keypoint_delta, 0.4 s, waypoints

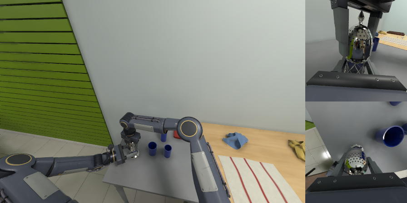R -133 611 398, -1 100 0, 93 1 -37, 66. L -129 662 401, 87 17 46, 47 0 -88, 57. Camera 719, 0 56 83, 100 0 0

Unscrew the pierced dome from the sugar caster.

R500500501511500426490500571 L499500500498501505503501495
